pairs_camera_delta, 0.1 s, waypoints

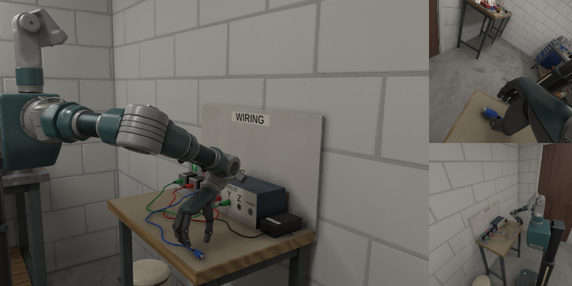R -47 259 937, 1 100 0, -83 1 -56, 44, tips 15 18 124, 21 76 125, 4 76 125, -12 77 121, -27 78 109. Base. Camera 459, 1 -99 -16

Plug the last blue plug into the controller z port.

position x=+0 y=+13 z=+4 rotation rx=+0.2 ry=-0.4 rz=+0.1 grip=-10 thumb thumb_x=+0 thumb_y=+5 thumb_z=+0 index index_x=+0 index_y=-5 index_z=+0 middle middle_x=+0 middle_y=-5 middle_z=+0 ring ring_x=+0 ring_y=-5 ring_z=+0 little little_x=+0 little_y=-5 little_z=+0 | base forward=+0 left=+0 turn_left=+0.0
